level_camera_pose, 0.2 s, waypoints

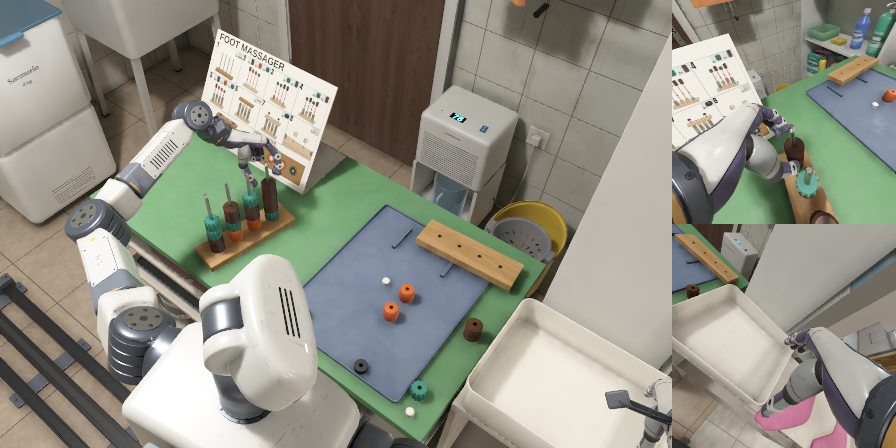R 485 914 371, 0 100 0, 48 0 88, 96, tips 15 -12 123, 21 106 124, 4 106 125, -13 107 122, -28 104 102. L -166 1027 1027, 30 88 -37, -78 0 -63, 48, tips 15 -15 124, 24 -78 126, 6 -78 125, -10 -42 59, -22 -41 53. Base. Camera 1186, 0 76 65, 100 0 0
R621729343500600500548500588096t500500500i500500500m500500500r500500500l500500500 L458757507530588463422500437048t500500500i500500500m500500500r500500500l500500500 B500500500

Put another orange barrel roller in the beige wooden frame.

L458750514530588463422500437051t500501500i500499500m500498500r500500504l500500503
